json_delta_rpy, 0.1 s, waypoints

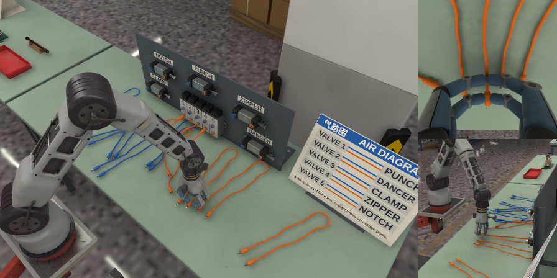R 715 -259 28, -6 -4 -100, 12 -99 4, 0, tips 18 -8 129, 18 7 129, -18 11 130, -18 -12 131. Base. Camera 278 -740 1089, 50 45 -74, 65 -76 -2

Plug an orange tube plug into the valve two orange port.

{"arm": {"position": {"x": 0.0, "y": 0.2, "z": 10.0}, "rotation": {"roll": 1.0, "pitch": 0.2, "yaw": 0.0}, "thumb": {"thumb_x": 0.0, "thumb_y": 7.9, "thumb_z": -5.0}, "index": {"index_x": 0.0, "index_y": -10.8, "index_z": -6.7}, "middle": {"middle_x": 0.0, "middle_y": -14.9, "middle_z": -8.7}, "ring": {"ring_x": 0.0, "ring_y": 16.1, "ring_z": -9.6}}, "base": {"forward": 0.7, "left": 0.0, "turn_left": 0.0}}
